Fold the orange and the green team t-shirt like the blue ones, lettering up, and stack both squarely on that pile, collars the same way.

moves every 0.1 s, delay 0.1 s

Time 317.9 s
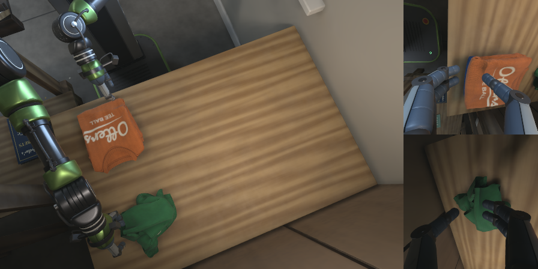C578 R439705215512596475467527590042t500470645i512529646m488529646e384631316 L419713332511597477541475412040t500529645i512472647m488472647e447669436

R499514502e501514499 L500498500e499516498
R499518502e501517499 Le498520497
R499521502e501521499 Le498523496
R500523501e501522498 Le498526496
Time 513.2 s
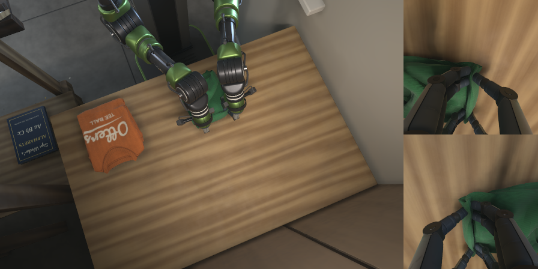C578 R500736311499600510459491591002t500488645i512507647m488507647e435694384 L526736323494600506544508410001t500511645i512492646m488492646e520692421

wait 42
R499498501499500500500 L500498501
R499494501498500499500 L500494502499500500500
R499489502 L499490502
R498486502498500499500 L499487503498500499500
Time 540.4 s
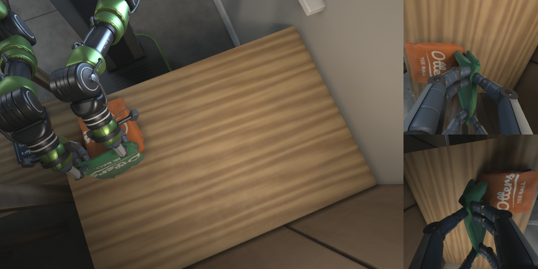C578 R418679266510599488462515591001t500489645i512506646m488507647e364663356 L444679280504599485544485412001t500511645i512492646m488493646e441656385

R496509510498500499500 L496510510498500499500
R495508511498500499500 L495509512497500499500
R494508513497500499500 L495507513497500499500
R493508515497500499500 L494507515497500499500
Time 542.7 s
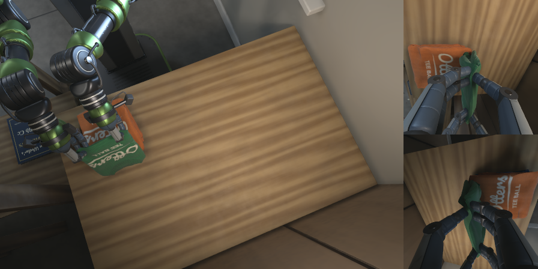C578 R413685276513597481463522590001t500489644i512506646m488507647e355667370 L439685290507597478544478413001t500511645i512492646m488493646e440662399

R491507517496500499500 L492507517497500498500
R490507519496500498500 L491507519496500498500
R490508519496500498500 L491509519496500498500
R491510519496500498500 L491510519496500498500
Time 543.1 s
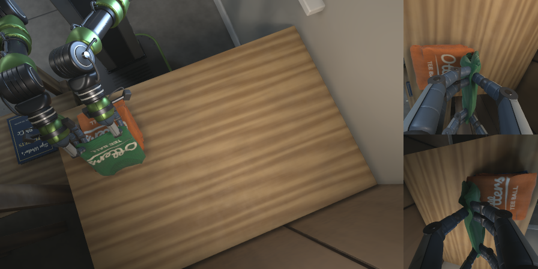C578 R411687281515596478463526589001t500489644i512506646m488507647e350668377 L437687295509597475543474414001t500511645i512492646m488493646e440664406

R491511518496500499500 L492511518496499499500
R491512519497500499500 L492511519496499499500
R491512519497500499500 L492511519496500499500
R491512519496500498500 L492512520496500498500
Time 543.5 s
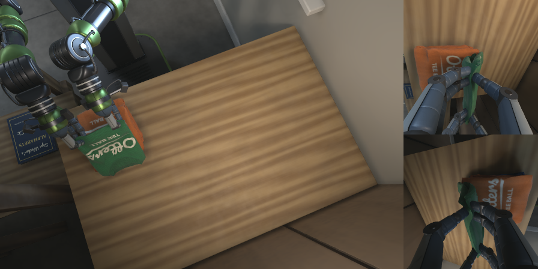C578 R408691286516595474464530588000t500489644i512506646m488507647e344668385 L434691300510595471543470415001t500511645i512493646m488493646e441666413

R491513519496500498500 L491513520496500498500
R491514519496500498500 L491514519496500498500
R491514519496500498500 L492515519497500498500
R492515519 L492515518497500498500
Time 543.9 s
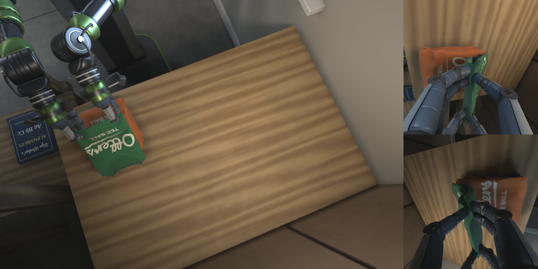C578 R405695292518594470464535587000t500489644i512506646m488507647e338667393 L431695306512594467542465416001t500511645i512493646m488493646e442667421

R492515518497500498500 L492515518497500498500
R492515517496500498500 L492516518496500499500
R492516517496500498500 L492516517496500499500
R492517517496500498500 L493517517496500499500
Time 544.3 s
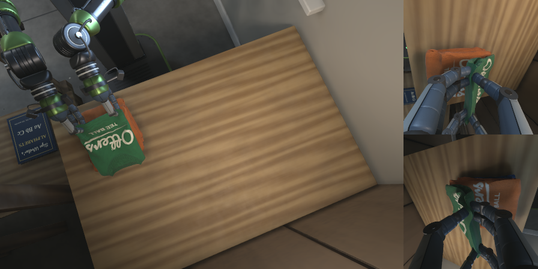C578 R402700297520592467465539585000t500489644i512506646m488507647e333665400 L429700311514592464542461418001t500511645i512493646m488493646e444668427

R493517517496500499500 L493517517496500498500
R493518517497500498500 L493518517497500498500
R493517516497500498500 L493517515497500498500
R493517515497500498500 L493517515497500498500
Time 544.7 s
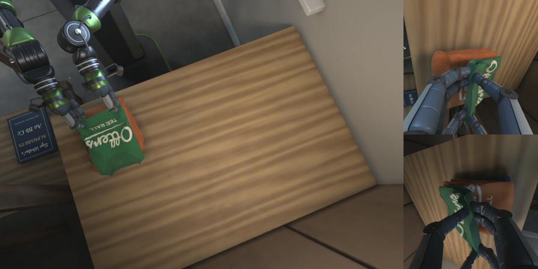C578 R400706303522590463466542584000t500489644i512506646m488507647e327663406 L426706316516590460541457419001t500511645i512493646m488493646e446668432

R494516514497500499500 L494516514497500499500
R494516514497500499500 L494516514497500499500
R494516513497500499500 L495516513497500499500
R494516513 L494516513
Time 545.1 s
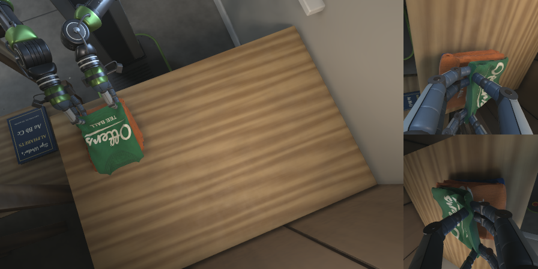C578 R398711307523589460466546582000t500489644i512506646m488507647e323661409 L424711320518589457540454421001t500511645i512493646m488493646e447668435

R494516512498501499500 L495515512498500499500
R495515511498501499500 L495515511498500499500
R496512509 L496512509498500499500
R497509507498500499500 L497509507498500499500
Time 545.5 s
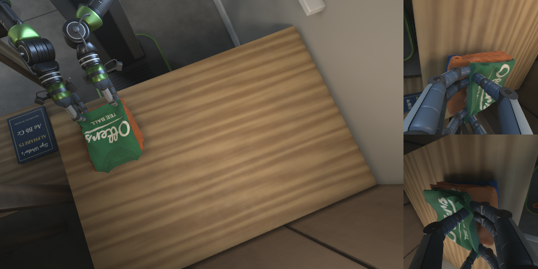C578 R396716310524588458468548582000t500489644i512506646m488507647e320659411 L423716324519587455540452422001t500511645i512493646m488493646e449668437

R498506505 L498506506
R498503504
Rt500521489
hold
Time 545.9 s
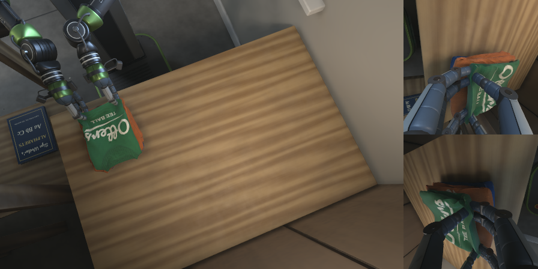C578 R396718312524587457468549581000t500489644i512506646m488507647e319659411 L422718325519587454539450423001t500511645i512493646m488493646e449668437

L500500501
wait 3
R500500500
L500500500
R500500499
hold
L501499500
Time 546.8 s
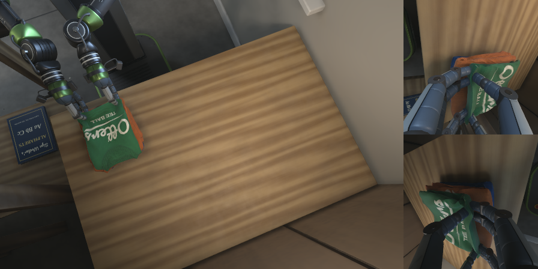C578 R396718312524587457468549581000t500489644i512506646m488507647e319659411 L422719325519587454539450423001t500511645i512493646m488493646e449668437

hold
hold
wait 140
R501501502 L500501502
R501502503 L500502503500499501500
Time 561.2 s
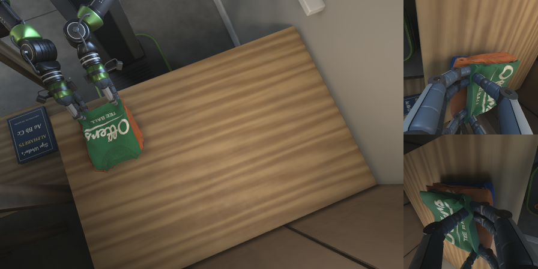C578 R396719311524587457468549581000t500489644i512506646m488507647e319659411 L422718325519587454539450423001t500511645i512493646m488493646e449668437

R501503503501500500500 L500503503501499501500
R500503503 L501503503
R501503503502500501500 L501503503502500501500
L501503503
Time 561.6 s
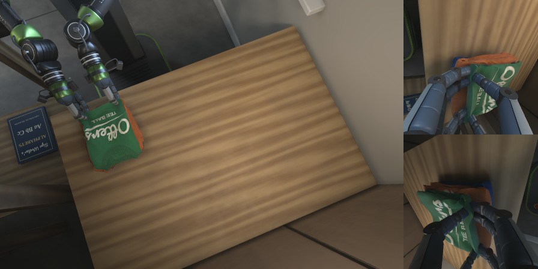C578 R396720312524587458468548581000t500489644i512506646m488507647e319659411 L422720326519587455540452422001t500511645i512493646m488493646e449668437

R501502502
hold
hold
hold
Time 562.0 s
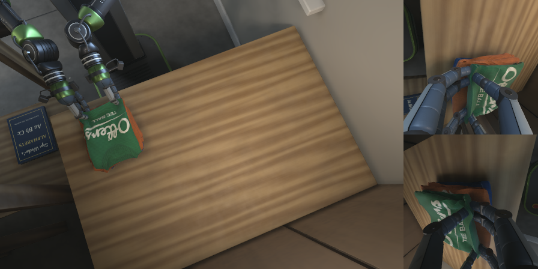C578 R396720313524588458467547582000t500489644i512506646m488507647e319659411 L422720326518588456541453422001t500511645i512493646m488493646e449668438

L500500501
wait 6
R500499501502500500500t500518491i500486493m500485492 L500499501501500501500t500482490i500514493m500514493
R500499501503500501500t500504497i500501498m500500497 L500499501502500501500t500496497i500500498m500500498
R500498501504500502500t500487501i500517500m500516500 L500499501503500502500t500513500i500484500m500484500
R499499501504500502500t500481501i500519500m500519500 L500499501504500502500t500519502i500480501m500480501
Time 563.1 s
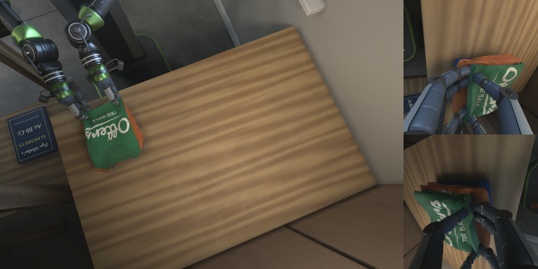C578 R396720313523589460467546583003t500489644i512508646m488509646e320659410 L422720326518589457541454421003t500511644i512491646m488491646e449668437

R499499502504500502500t500479502i500522501m500522501 L500498502504500502500t500521502i500479501m500479501
R499498502504500502500t500489500i500512500m500512500 L499498502504500502500t500511501i500489501m500488501
R499498502504500502500t500497500m500505500 L499498502504500502500t500503500i500496500m500495500
R499497502504500502500i500501500 L499498502504501502500
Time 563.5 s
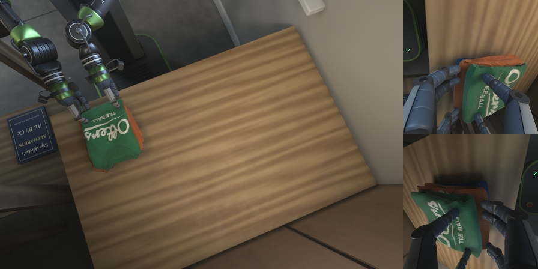C578 R396720313521591464466541585043t500469645i512529646m488529647e321660410 L422720327516591461542458419043t500531646i512471647m488471647e449668437

R499497503504500502500 L499498503504501502500
R499497503504500502500 L499498503504501502500
R499497503504500502500 L499498504504500502500
R499497503 L499497504503500502500
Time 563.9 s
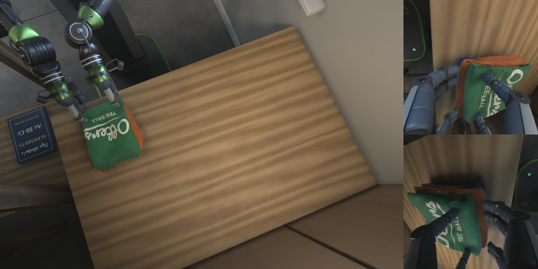C578 R395719314519593469465536586043t500470645i512530646m488530647e321660410 L422719328513593465542463417042t500530646i512471647m488471647e448668437

R499497504503500501500 L498497504503500501500
R498497505 L498497505503500501500
R497496506502500501500 L497496506
R497495506502500501500 L497495506502500501500
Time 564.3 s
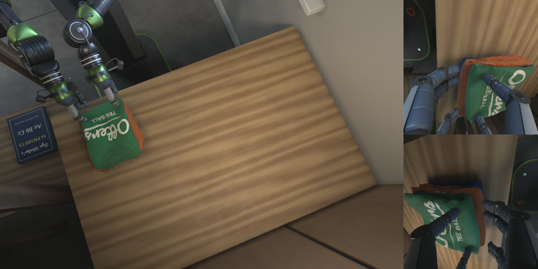C578 R395718315518594471465533588043t500470645i512529647m488530647e321660410 L421719329512594469543467416042t500530646i512471647m488471647e448668437

R497494507502500501500 L497494507
R498493506502500501500 L498493506502500501500
R498491506502500501500 L498491505
R498489505 L498489504502500501500
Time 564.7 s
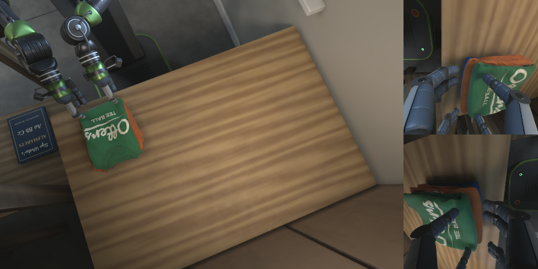C578 R394717317517595473465531588043t500470645i512529647m488530647e320660411 L420717331511595470543469415042t500530646i512471647m488471647e449668437

R498487504 L498487504
R499484504501500501500 L499485504
R499482503 L499482504501500501500
R499480503501500501500 L499480504
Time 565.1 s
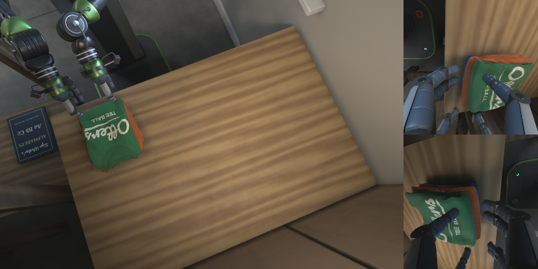C578 R393712318516595475464530589043t500470645i512529647m488530647e320659411 L420713332510595472543470415042t500530646i512471647m488471647e449668437

R499479503 L499478503
R499478503502500500500 L499478502501500500500
R499478502 L499478502
R500478501 L499479501501500500500
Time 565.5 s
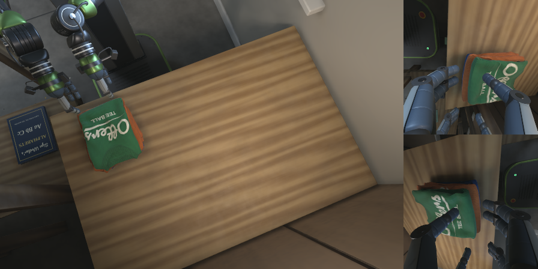C578 R393706319516596476464528589043t500470645i512529647m488530647e320659411 L419706333509596473543471415042t500530646i512471647m488471647e449668437

R500479501501500501500 L500479501
R500480501 L500480501
R500480501 L501480501
R500481501 L500481501
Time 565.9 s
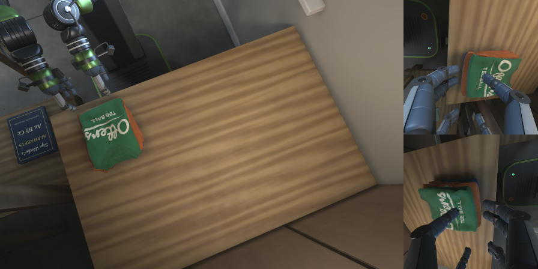C578 R393699319515596477464527589043t500470645i512529647m488530647e320660411 L419699333509596473543472414042t500530646i512471647m488471647e448668436

R500486501 L500486501
hold
hold
hold
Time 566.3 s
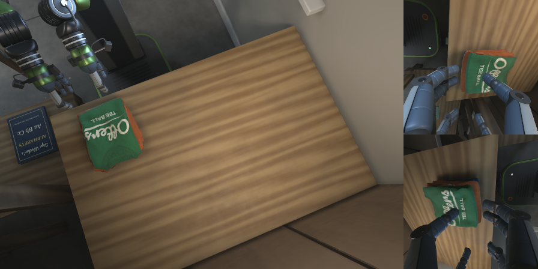C578 R393695319515596477464527589043t500470645i512529647m488530647e321660410 L419695333509596474543472414042t500530646i512471647m488471647e448668435

hold
R500498500 L500498500
R500492500e500493501 L500493500e500493500
R500484501e500484501 L500484501e500485500
R500475501e500476500 L500475501e500476500
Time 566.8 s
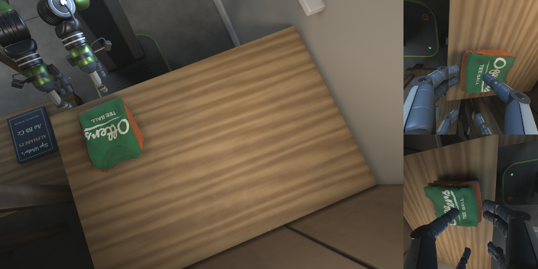C578 R393693319515596477464527589043t500470645i512529647m488530647e321658410 L419693333509596474543472414042t500530646i512471647m488471647e448666435

R500468501e500473500 L500468501e499473499
R500467501e500472500 L500467501e499472499
R500467501e500472500 L500467501e499472499
R501470501e500472500 L500470501e500472499
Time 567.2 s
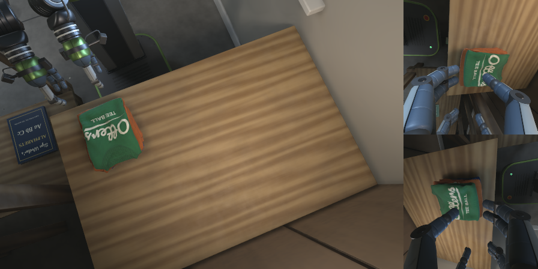C578 R393683319515596477464527589043t500470645i512529647m488530647e321649410 L419683333509596473543472414042t500530646i512471647m488471647e447658435

R501472501e500472500 L500472501e500472500
R501472501e500472500 L500473501e500472500
R500472501e500472501 L501472501e500472500
R500471501e500472501 L501472501e500472500
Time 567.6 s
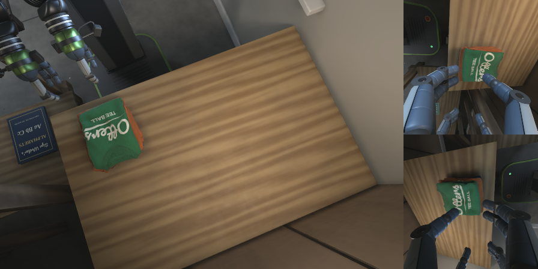C578 R393674319515596477464527589043t500470645i512529647m488530647e321640410 L419674333509596474543472414042t500530646i512471647m488471647e447649435

R500474501e500472501 L500473501e500472500
R500479501e499471502 L500479501e501472501
R500487501 L500487501
hold
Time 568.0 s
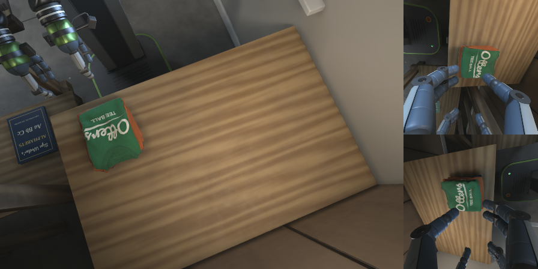C578 R393667319515596477464527589043t500470645i512529647m488530647e321632410 L419667333509596474543472414042t500530646i512471647m488471647e448640435

hold
hold
hold
hold
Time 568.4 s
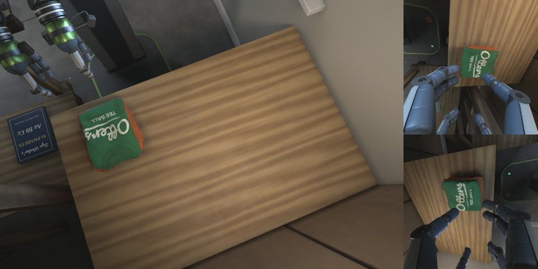C578 R393666319515596477464527589043t500470645i512529647m488530647e321631410 L419667333509596474543472414042t500530646i512471647m488471647e448639435

hold
hold
hold
hold
